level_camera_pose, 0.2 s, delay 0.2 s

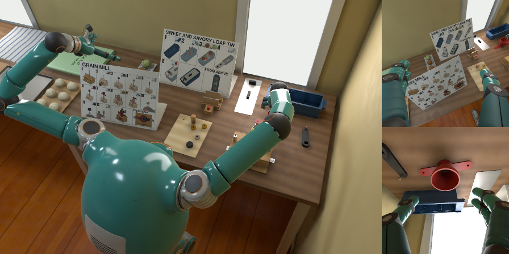R 354 1185 1070, 16 90 41, -93 0 37, 100, tips 0 -59 145, 12 57 147, -12 58 147. L -378 826 1094, 46 61 64, 71 18 -68, 126, tips 0 75 145, 12 -74 147, -12 -74 147. Base. Camera 1338, -3 77 63, 100 4 0
R588796517516590541407500537100t500500500i500500500m500500500 L405707524546561564571518432126t500500500i500500500m500500500 B500500500

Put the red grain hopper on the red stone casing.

R590801520 L406706523546561564571518432126
